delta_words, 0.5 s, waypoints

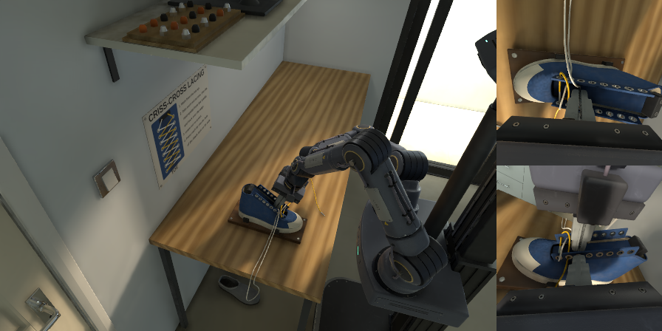R 132 932 894, -57 42 -71, -78 -56 30, 0. L 118 927 854, -34 94 10, -88 -35 33, 3. Base. Camera 1047, 0 65 76, 100 0 0

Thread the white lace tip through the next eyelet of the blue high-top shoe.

R right 2 away 5 tipaway 0 open 40 L right 3 up 3 away 4 tipaway 1 cw 1 open 1
